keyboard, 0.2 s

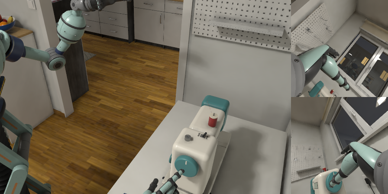R 63 604 467, 49 1 87, 58 -75 -31, 70, tips 15 -12 123, 15 104 124, 7 44 74, -10 40 66. L -125 250 1010, 42 2 -91, -84 38 -38, 96, tips 15 12 123, 21 -106 124, 4 -106 125, -13 -107 122. Camera 881, 0 57 82, 100 0 0

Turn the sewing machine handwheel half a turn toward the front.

R> a2 s1 x1
